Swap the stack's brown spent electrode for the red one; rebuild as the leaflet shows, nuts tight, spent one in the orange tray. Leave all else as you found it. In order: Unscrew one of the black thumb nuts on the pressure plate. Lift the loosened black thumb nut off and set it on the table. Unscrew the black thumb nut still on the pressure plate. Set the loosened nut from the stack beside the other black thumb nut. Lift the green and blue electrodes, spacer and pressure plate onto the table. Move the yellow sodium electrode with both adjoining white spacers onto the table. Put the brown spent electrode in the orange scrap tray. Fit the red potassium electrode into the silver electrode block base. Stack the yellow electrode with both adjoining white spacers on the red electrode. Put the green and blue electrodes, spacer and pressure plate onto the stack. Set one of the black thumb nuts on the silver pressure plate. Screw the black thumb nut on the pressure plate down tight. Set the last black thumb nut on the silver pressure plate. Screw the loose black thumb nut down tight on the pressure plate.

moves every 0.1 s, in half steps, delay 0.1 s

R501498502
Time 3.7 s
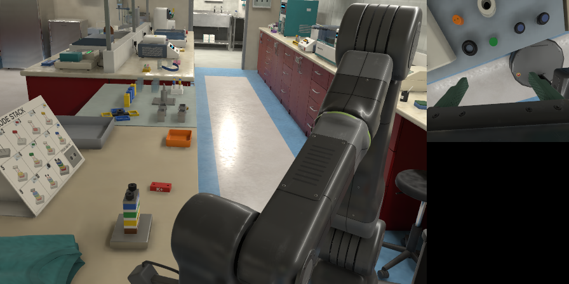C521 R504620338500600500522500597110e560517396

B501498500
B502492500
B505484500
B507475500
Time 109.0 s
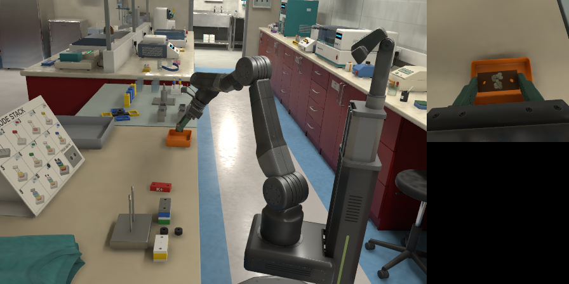C521 R468651669443582499499500600069e539567591

hold
R497524503501502502500
R495550509
R496560506
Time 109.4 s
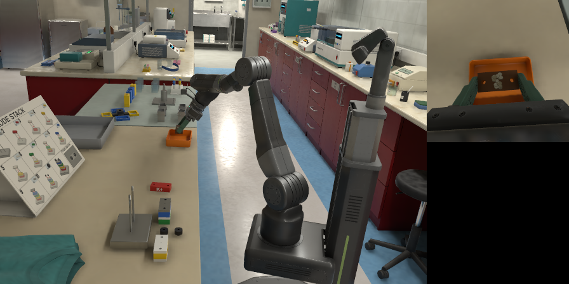C521 R467656670442582500499500600069e538568593

R500550500
R501536497
R501520497
R501508497
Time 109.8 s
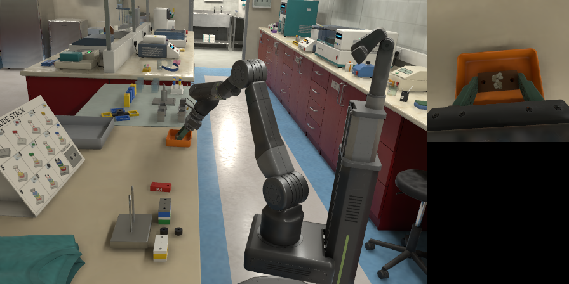C521 R467665670442582500500500600069e536571596

hold
hold
R502500499500500500515
hold
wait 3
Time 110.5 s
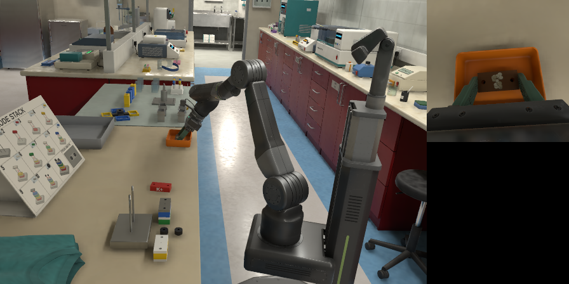C521 R467665670442582500500500600075e536571597

hold
R506478498
R516444498
R520430474500492500500
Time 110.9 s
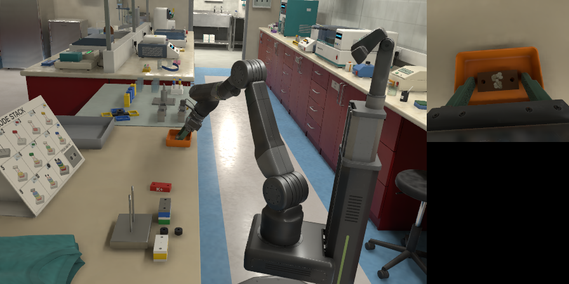C521 R468662670442582500500500600084e538569595

R513442432500474500500
R500466396500460500500
R490488378500452500500
R487502371500448500500
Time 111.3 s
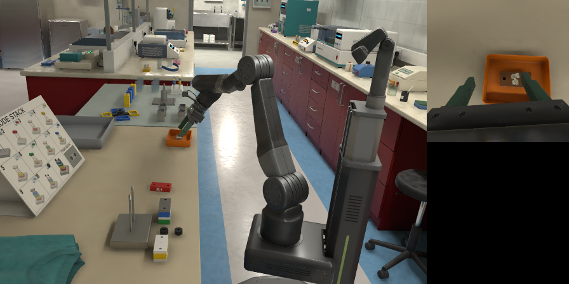C521 R470652654443582488479500598084e541563585

R489506370500448500500
R490504368500448500500
R490504368499448498500
R491504369499448498500
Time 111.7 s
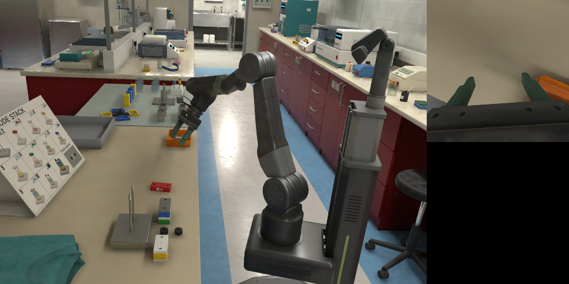C521 R467653627452582468443499582084e541560576

R491506369498448501500
R491504369498448501500
R492504371500448500500
R492504371500448500500
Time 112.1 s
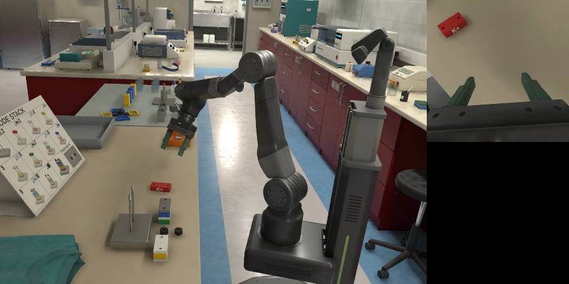C521 R465655599468582452416500555084e540559568

R492504373500448500500
R494504381500450500500
R493504396498456501500
R497502425498470501500
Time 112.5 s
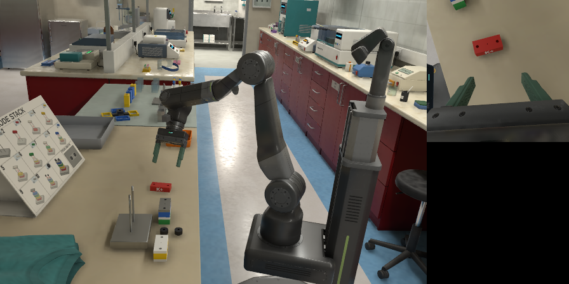C521 R463656573488582444402499520084e536558561

R499502466500486500500
hold
hold
hold
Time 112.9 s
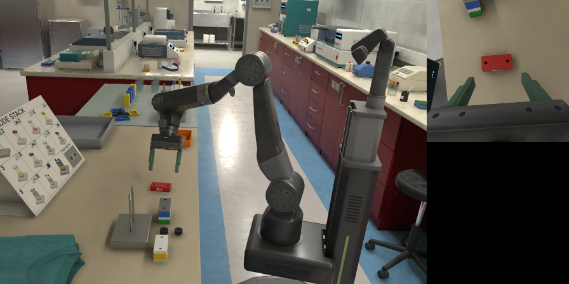C521 R463656566494582443401500510084e535559559

R502498499
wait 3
R500512485
R498526468
R496532460
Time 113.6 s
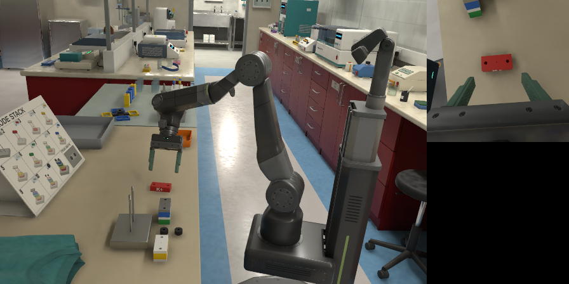C521 R462658564494582443401500510084e535559559

R498532460
R500530463
R499526468
R499514481
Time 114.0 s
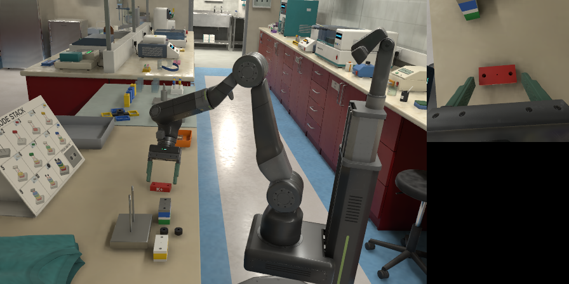C521 R462665555494582443401500510084e532559557

hold
hold
hold
R502498499500500500494
hold
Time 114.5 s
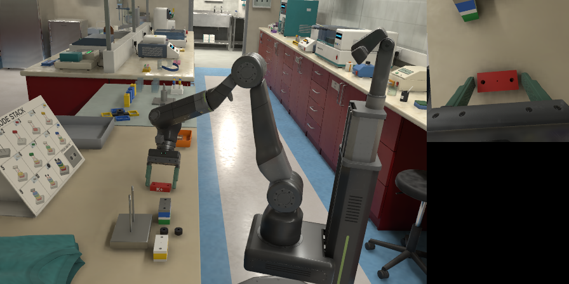C521 R461666554494582443401500510084e532560556

hold
R502500499500500500494
hold
R502498499500500500494
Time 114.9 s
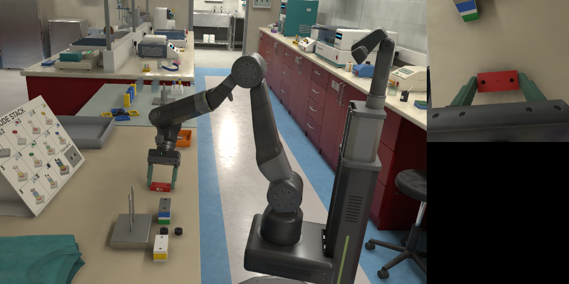C521 R462666554494582443401500510074e532560556

hold
R500498500498500501494
hold
R503500501500500500500
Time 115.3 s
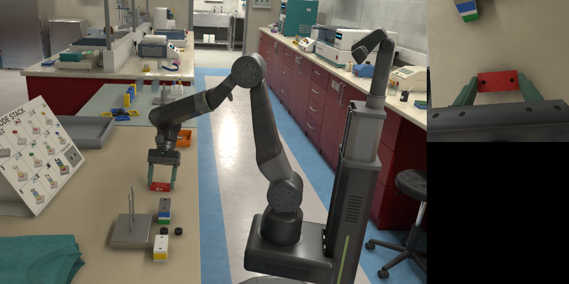C521 R461666554494582443401500510069e532560557

R504482498
R504450498500502500500
R518430486500510500500
R537426465500526500500
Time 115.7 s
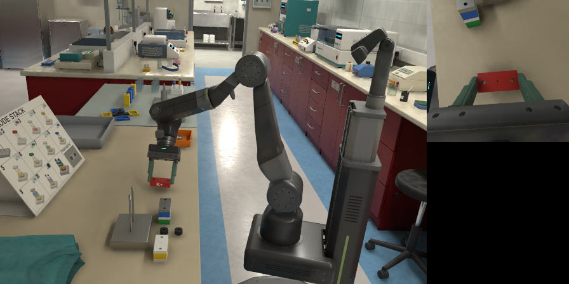C521 R463657553492582443401500514069e539557554

R538434436500542500500
R518444412500554500500
R497452399500560500500
R485454398500562500500
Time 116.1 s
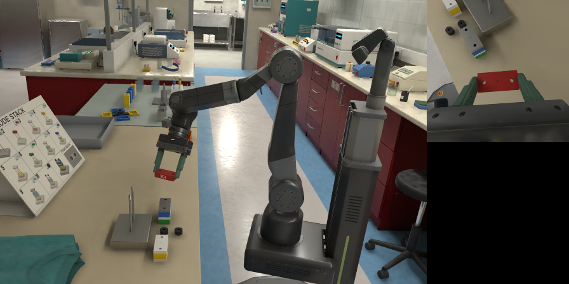C521 R467645535472582451413500550069e564552547

R481456404500560500500
R483460412498554501500
R485464417498550501500
R484464420498550501500
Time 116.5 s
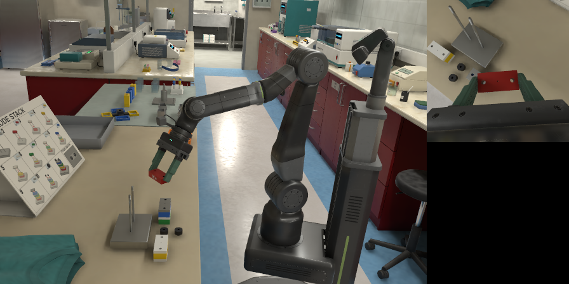C521 R463636516454583467441500581069e575552548

R484464420498548501500
R479464418498550501500
R468462414498552501500
R456466416498548501500
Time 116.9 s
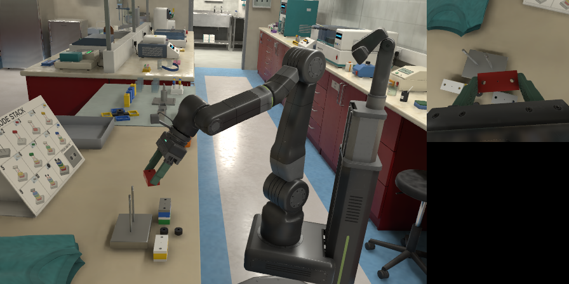C521 R458628498445582486475500597069e569552545

R447476431498538501500
R451494455498524501500
R472516479499512503500
R491522495
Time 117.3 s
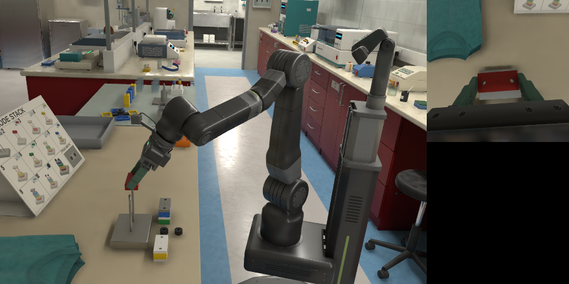C521 R449627487443582497495500600069e557553535

R501512502500500500500
hold
hold
hold
hold
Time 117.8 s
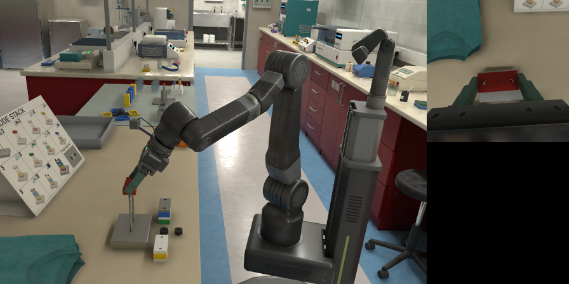C521 R449629487443582497495500600069e557554535

hold
R500500504
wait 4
R500500500
R500504500
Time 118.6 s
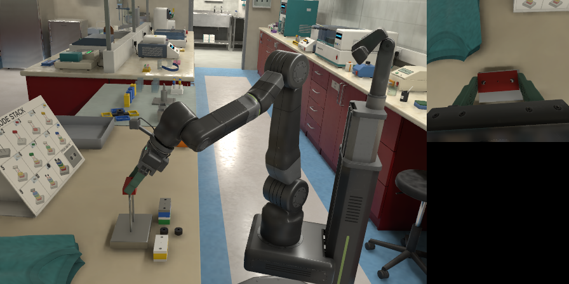C521 R449629487443582497495500600069e557554535

R502508499
R503510501
R501510502
R501506502
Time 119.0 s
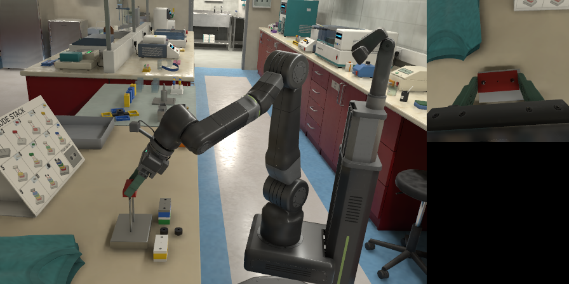C521 R449631487443582497495500600069e556554534

hold
hold
R501524502
R501548502
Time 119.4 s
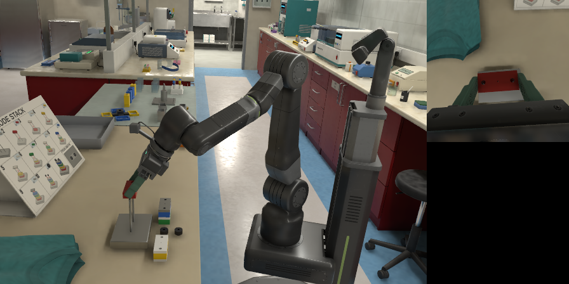C521 R449634487443582497495500600069e555554534

R501560502
R501558502
R501558502
R501558502
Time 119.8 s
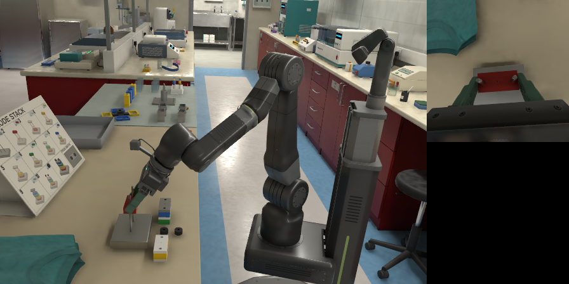C521 R449647487443582497495500600069e551555530

R501556502
R501554502
R501540502
R503526501
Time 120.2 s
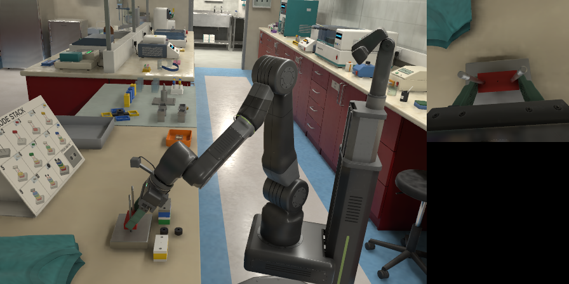C521 R449658487443582497495500600069e546557526

R503512501
hold
hold
R501500502500500500515
hold
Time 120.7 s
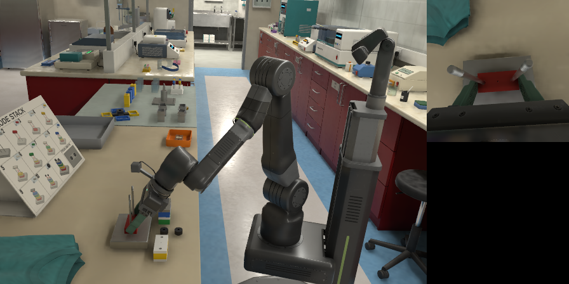C521 R449660487443582497495500600069e545557526

hold
hold
R513490501
R536476502
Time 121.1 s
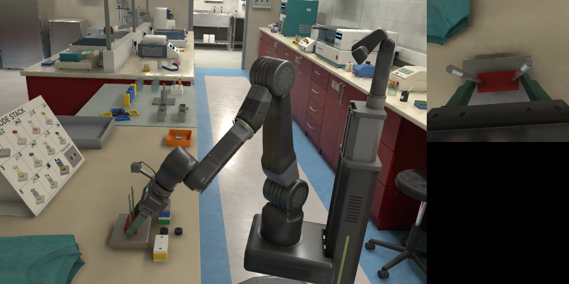C521 R449660487443582497495500600084e546557526

R556466498
R568466491
R573474474
R578488452
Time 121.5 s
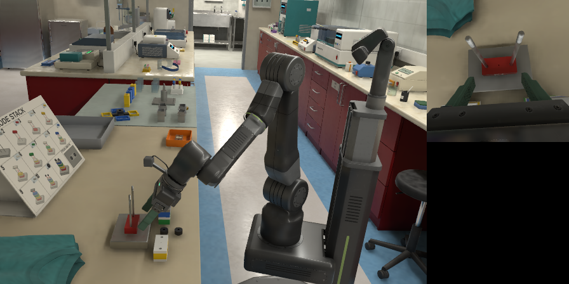C521 R461653485443582497495500600084e557554532

R578502439
R577510435
R567514444
R549518458
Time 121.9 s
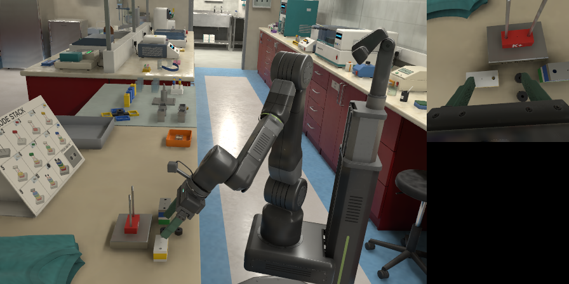C521 R478654472442582498495500600084e561554530

R530516474
R513510490
hold
hold
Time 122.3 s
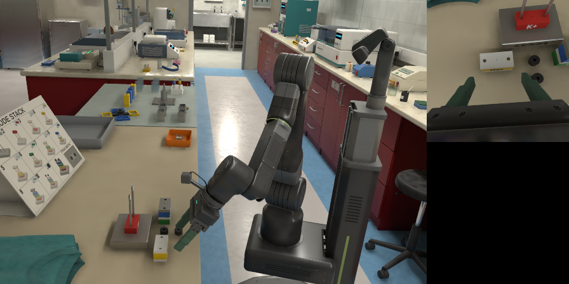C521 R484656467443582498495500600084e561554528

hold
R483512501
R468526501
R461532499
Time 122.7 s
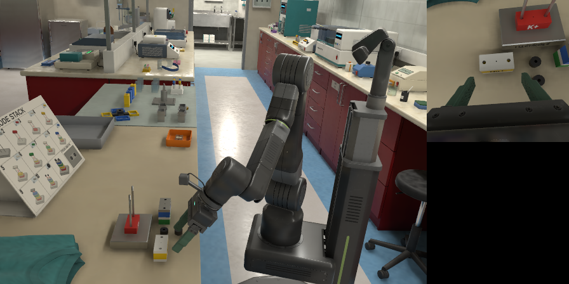C521 R480659467443582497495500600084e558555525

R461530499
R463528500
R470524500
R483514501498502501500
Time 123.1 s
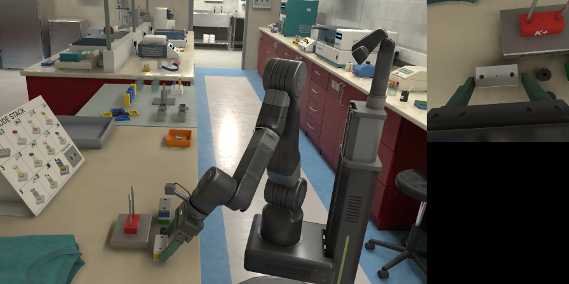C521 R472666467443582497495500600084e552557519

hold
hold
R501498502
R501498502500500500494
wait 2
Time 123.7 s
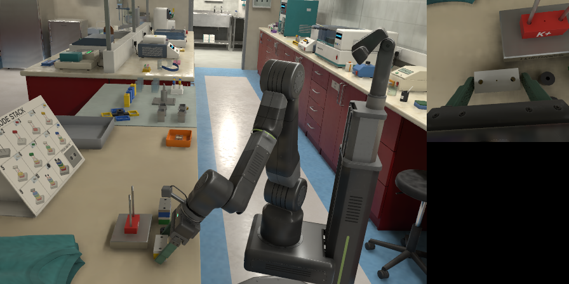C521 R472666467443582498496500600084e551558518

hold
R501500502500500500494
hold
R501500502500500500494
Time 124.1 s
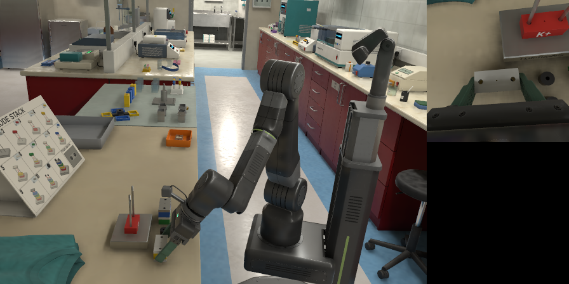C521 R472666467443582498496500600072e551558518

hold
R501494502500500500494
R501470502
R503442507
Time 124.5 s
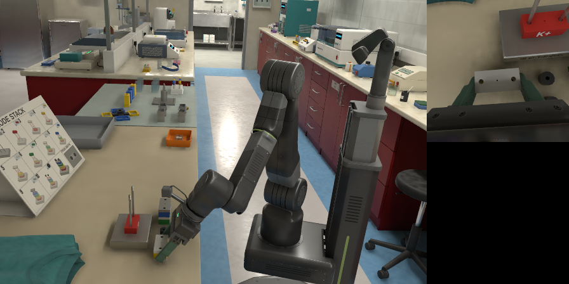C521 R472665467443582498496500600070e552557519

R515428526
R524424546
R503422559
R472422564
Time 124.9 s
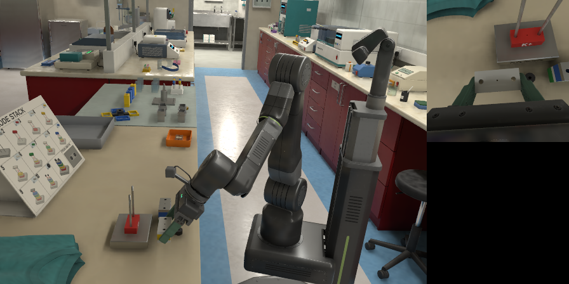C521 R475650474443582497496500600070e561553534

R451424559500500500500
R442424553
R432428544501500502500
R427434533
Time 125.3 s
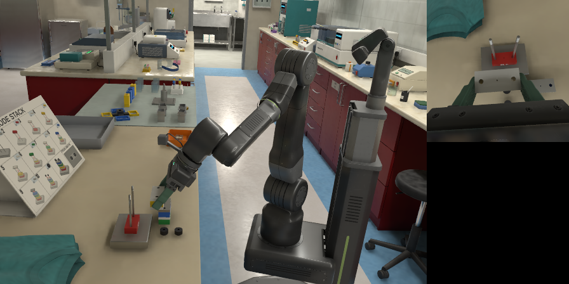C521 R464634486443582497495501600070e564552540

R427454511
R437478494
R459506491
R485520495
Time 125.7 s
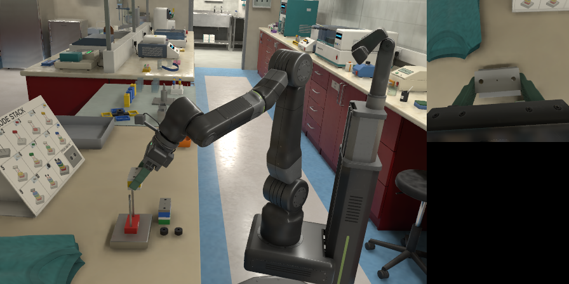C521 R449626487443582497495500600070e557553535

R498516501
hold
hold
hold
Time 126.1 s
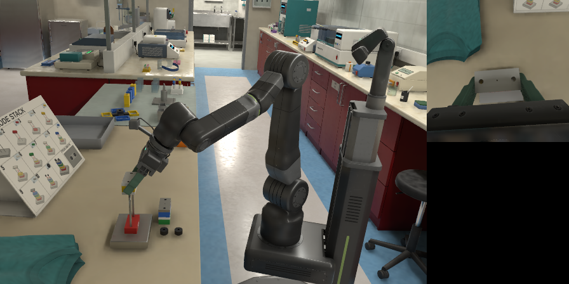C521 R448629487443582497495500600070e556554534

R503500501
hold
R503504503
R503508503
R501508502
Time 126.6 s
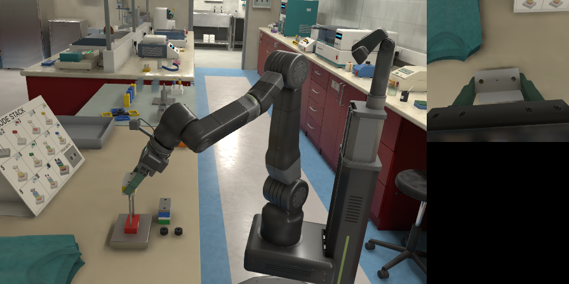C521 R449630487443582497495500600070e556554534

R500510500
R501510502
R503510501
R503510501
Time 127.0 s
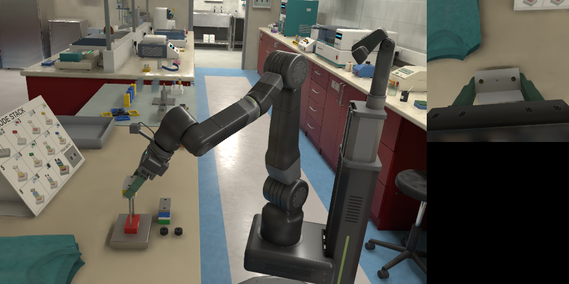C521 R449632487442582497495500600070e556554534

R501510502
R501510502
R501510502
R501510502
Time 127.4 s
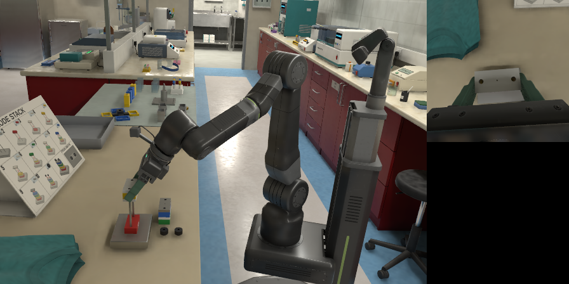C521 R449635487443582497495500600070e555554533

R501508502
R501508502
R501510502
R503508501
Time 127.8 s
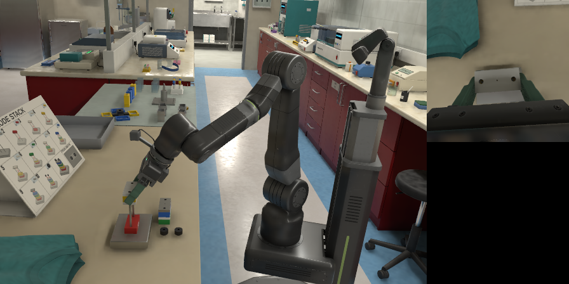C521 R449637487443582497495500600070e554554533

R503502501
hold
hold
R501526502
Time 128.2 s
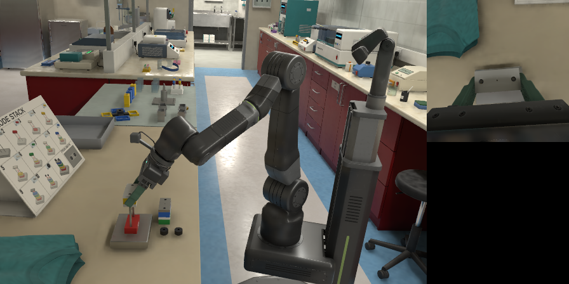C521 R449638487443582497495500600070e554554533

R501554502
R498564501
R501560502
R503548501
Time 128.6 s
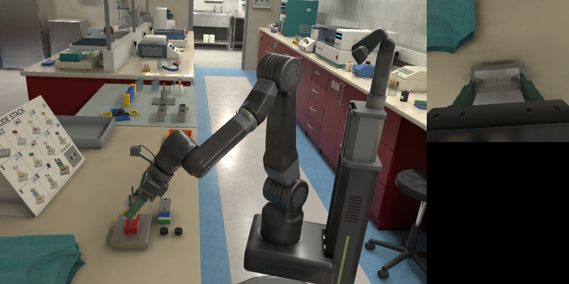C521 R449651487442582497495500600070e549556529

R503532501
R501514502
R501502502
hold
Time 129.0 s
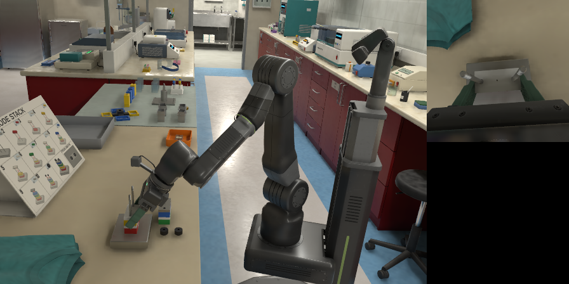C521 R449655487442582497495500600070e547556527

hold
R501500502500500500514
hold
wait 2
R516488502
